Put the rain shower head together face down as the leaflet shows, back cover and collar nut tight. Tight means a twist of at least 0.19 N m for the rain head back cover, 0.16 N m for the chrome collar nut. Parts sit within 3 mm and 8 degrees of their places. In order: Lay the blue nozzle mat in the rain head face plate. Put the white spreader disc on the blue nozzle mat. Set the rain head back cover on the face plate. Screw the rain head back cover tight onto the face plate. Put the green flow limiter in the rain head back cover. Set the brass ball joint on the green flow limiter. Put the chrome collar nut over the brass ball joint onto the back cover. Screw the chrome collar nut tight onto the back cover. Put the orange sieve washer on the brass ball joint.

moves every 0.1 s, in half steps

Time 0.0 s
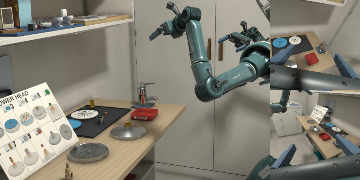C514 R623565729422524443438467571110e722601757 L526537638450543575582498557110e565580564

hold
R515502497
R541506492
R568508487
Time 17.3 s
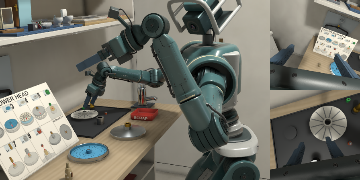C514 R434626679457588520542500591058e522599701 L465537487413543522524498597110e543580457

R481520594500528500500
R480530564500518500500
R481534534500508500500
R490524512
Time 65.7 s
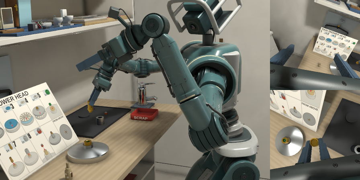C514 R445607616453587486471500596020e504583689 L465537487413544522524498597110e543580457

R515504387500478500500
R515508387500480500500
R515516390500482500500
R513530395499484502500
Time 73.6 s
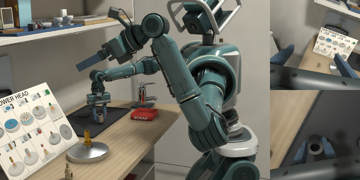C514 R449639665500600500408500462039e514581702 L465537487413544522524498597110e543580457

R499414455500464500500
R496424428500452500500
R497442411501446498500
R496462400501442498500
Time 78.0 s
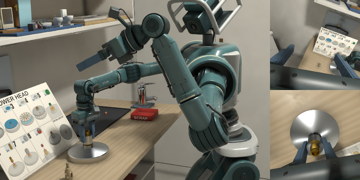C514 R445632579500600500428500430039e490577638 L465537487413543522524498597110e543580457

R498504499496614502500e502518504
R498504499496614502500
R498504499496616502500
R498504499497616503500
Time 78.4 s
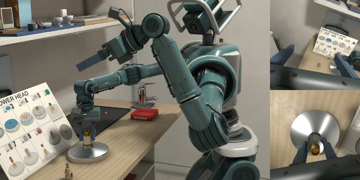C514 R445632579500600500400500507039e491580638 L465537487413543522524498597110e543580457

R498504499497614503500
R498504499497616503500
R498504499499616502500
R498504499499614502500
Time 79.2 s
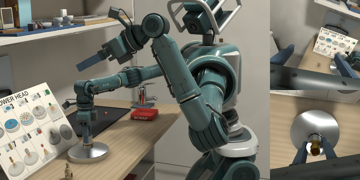C514 R445633579500600501518499598039e491583637 L465537487413543522524498597110e543580457

R498502499500614500500
R498502499499614502500
R500502500499614502500
R498502499497614500500
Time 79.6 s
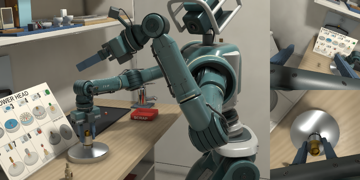C514 R446633579501600502585498553039e492585635 L465537487413543522524498597110e543580457

R498502499497614500500
R498502499497612500500
R498502499499596502500
R498502499499574502500
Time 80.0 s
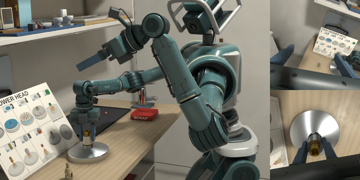C514 R446633579502600501598498481039e493587634 L465537487413543522524498597110e543580457

R498502499499542502500
R498502499499514502500
hold
hold
R498502499499500502512
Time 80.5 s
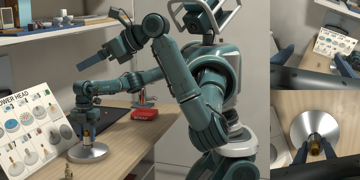C514 R446633579502600501595499469039e493588634 L465537487413543522524498597110e543580457

hold
hold
hold
R500498500500484500500
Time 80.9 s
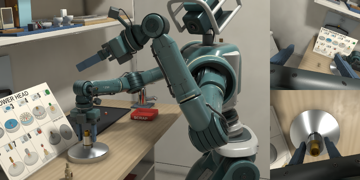C514 R445633578501600500595499469051e493588634 L465537487413543522524498597110e543580457

R500494500500458500500
R500494500500430500500
R500496500502406501500e499494504
R499498502502392501500
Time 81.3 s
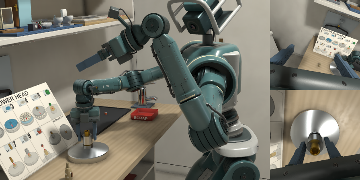C514 R445632578501600501599499516051e492586635 L465537487413543522524498597110e543580457

R500500500502388501500
R500500500501388498500
R500500500501388498500
R500500500500388500500
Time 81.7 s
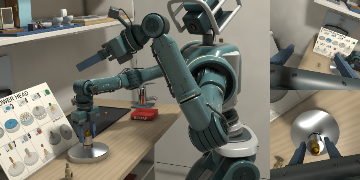C514 R445632578501600501555498583051e492584636 L465537487413543522524498597110e543580457

R500502500502388501500
R499500502502388501500
R500498500500386500500
R500500500500386500500e497498503
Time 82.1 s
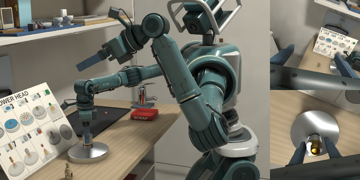C514 R445632579499600501486499599051e491581637 L465537487413543522524498597110e543580457

R500500500502388501500
R500502500502388501500
R500500500500388500500
R500500500501388498500
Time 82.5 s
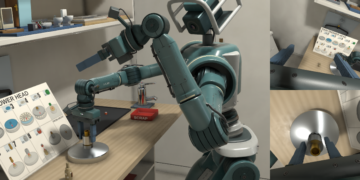C514 R445632578499600500412499547051e491580639 L465537487413543522524498597110e543580457

R500500500502388501500
R501502498500386500500
R500502500500386500500
R500502500502388501500
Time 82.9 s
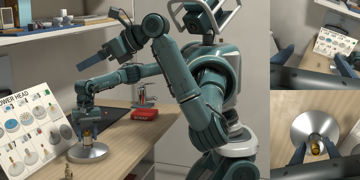C514 R445633578499600499406499466051e490579639 L465537487413543522524498597110e543580457

R500500500502388501500
R501500498501398498500
R500502500501416498500e501502496
R500502500500442500460
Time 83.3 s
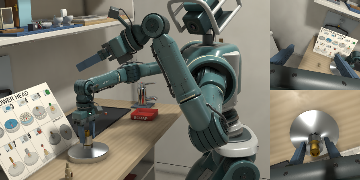C514 R445633578500600499453499412051e490578639 L465537487413544522524498597110e543580457

R500500500500474500460
R500500500500494500460
R500500500500500500490
R500500500500500500490
R500500500500500500490
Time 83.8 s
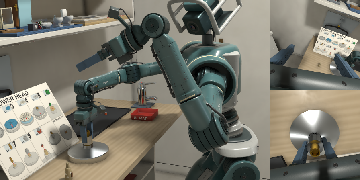C514 R445633578500600499464499407039e490578639 L465537487413543522524498597110e543580457

R500500500500516500500
R500502500500542500500
R500504500500572500500
R500504500499596502500
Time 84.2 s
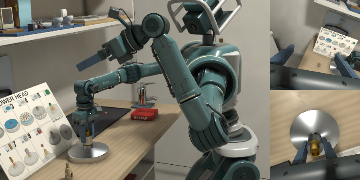C514 R445633578500600499439499421039e490578639 L465537487413543522524498597110e543580457

R500504500499610502500
R498504499499614502500
R498504499499614502500
R498504499497614500500
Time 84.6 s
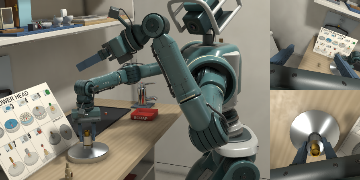C514 R445633579499600500400499491039e490579638 L465537487413543522524498597110e543580457

R500502500499614502500e503514500
R500502500499616502500
R500502500499616502500
R498502499499614502500
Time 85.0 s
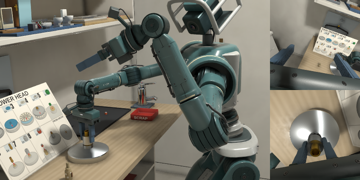C514 R445633579499600501421499561039e491581638 L465537487413544522524498597110e543580457

R498502499499614502500
R498502499499614502500
R500502500499614502500
R500502500499616502500e504516495
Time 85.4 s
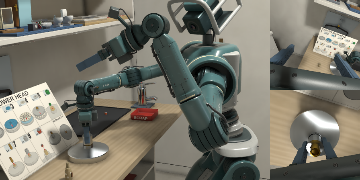C514 R445633579500600501503499600039e491583637 L465537487413543522524498597110e543580457

R500502500499614502500
R498502499497614500500
R498502499497614500500
R498502499498614499500
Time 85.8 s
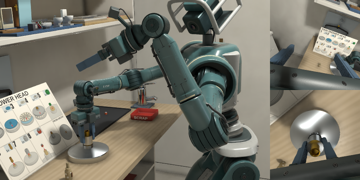C514 R446633579501600502576499564039e492585635 L465537487413543522524498597110e543580457

R498502499497616500500
R500502500497616500500
R500502500497604500500
R500500500499586502500
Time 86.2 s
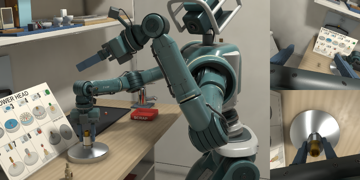C514 R445633579501600501599499488039e493587635 L465537487413543522524498597110e543580457

R500500500500558500500
R500500500500526500500
hold
hold
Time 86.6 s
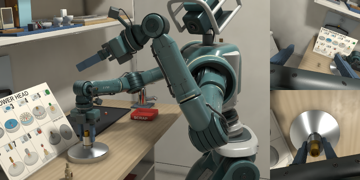C514 R446633579502600500593499463039e493588634 L465537487413544522524498597110e543580457

R500500500500500500511
hold
hold
hold
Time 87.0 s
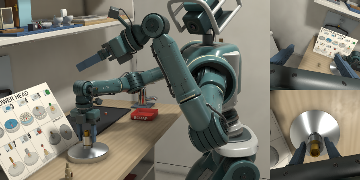C514 R446633579502600500593499462050e493588634 L465537487413543522524498597110e543580457

R500500500500496500500
R500498500500472500500e500500500
R500494500500444500500
R500494500500416500500
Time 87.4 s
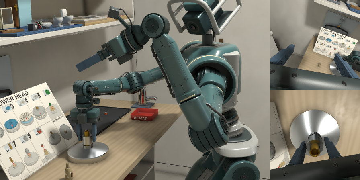C514 R446633578502600500598498482050e493588634 L465537487413544522524498597110e543580457

R500498500502396501500
R500500500502388501500
R500500500500386500500
R499500502500386500500
